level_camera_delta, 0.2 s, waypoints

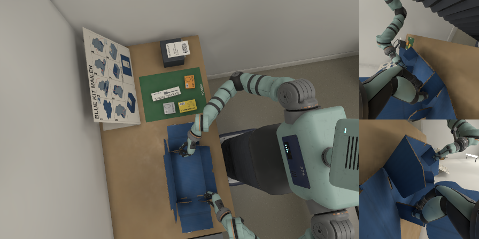R 27 1150 32, -64 76 -11, 14 -3 -99, 0, tips 13 32 104, 18 41 105, 5 43 104. L 152 1134 -192, -43 90 -7, 18 1 -98, 6, tips 13 -28 105, 17 -45 106, 4 -48 106. Base. Camera 1209, 2 99 16, 100 -2 0

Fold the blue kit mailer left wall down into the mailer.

R499504500500500499500t509531482i497479489m499492496 L499499504500500500494t500495500i500503500m500505500 B500500500
